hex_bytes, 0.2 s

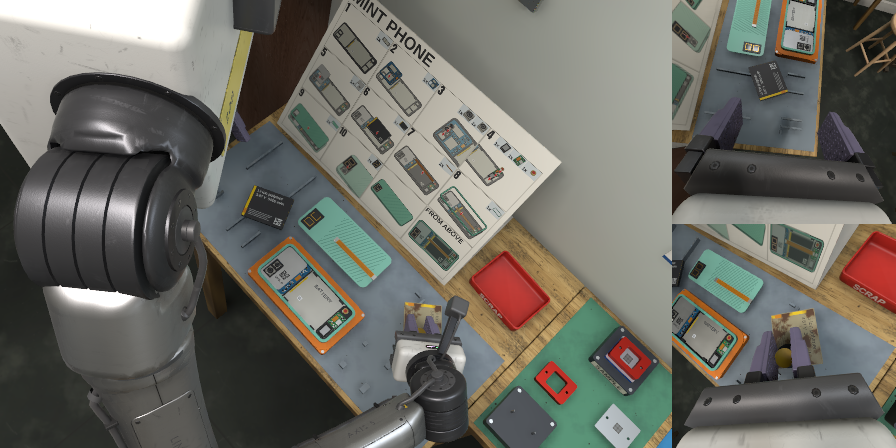R 238 975 241, 4 69 73, 100 2 -7, 18. L -87 947 513, 52 65 -56, -73 0 -68, 94. Base. Camera 1054, 10 92 39, 99 -11 0

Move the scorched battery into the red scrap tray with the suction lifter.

83092A8356AE81A92EFFF7B17FC77C800800800000800800800
